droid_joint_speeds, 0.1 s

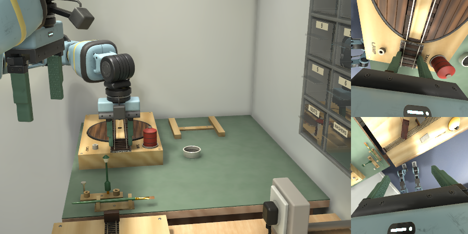R joints 135 25 -67 103 -69 115 -95, 421 -95 1119, 0 0 -100, 0 -100 0, 110. L joints 109 79 -83 120 87 -88 -34, 413 397 863, 0 0 -100, 97 26 0, 42. Torso joints 368. Base. Camera 721 -743 1316, -13 94 -31, 99 13 0

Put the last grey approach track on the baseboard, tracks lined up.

[0.00, 0.00, 0.00, 0.00, 0.00, 0.00, 0.00, 0.00, 0.00, 0.00, 0.00, 0.00, 0.00, 0.00, 0.00, 0.55, 0.000, 0.000, 0.000, 0.00]
